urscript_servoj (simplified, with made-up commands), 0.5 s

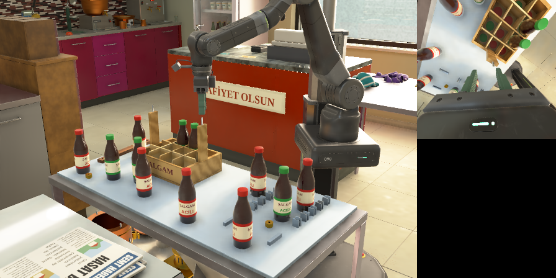R joints 69 37 72 0 71 28, 196 -531 287, 0 0 -100, -99 12 0, 43. Torso joints 499. Base. Camera 1703 -574 724, -94 4 -34, 5 100 -2
servoj([1.1977, 0.6406, 1.2569, -0.0062, 1.2419, 0.4944])
rq_move(156)
set_torso([0.499])
set_base([0.000, 0.000, 0.0000])

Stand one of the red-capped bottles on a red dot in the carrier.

servoj([0.9872, 0.6861, 1.2095, -0.0020, 1.2411, 0.5829])
set_base([0.000, 0.000, 0.0002])
